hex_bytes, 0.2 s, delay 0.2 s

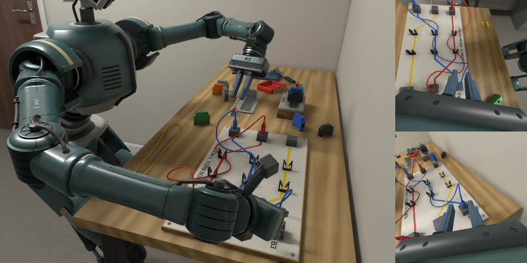R 138 396 473, 55 51 66, 76 1 -65, 30. L 125 340 924, -35 77 -53, -82 2 57, 18. Base. Camera 498, 0 45 89, 100 -1 0

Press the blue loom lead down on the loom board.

87C7F376C800800800B9E86E6A68A16B266FAAED72800800800
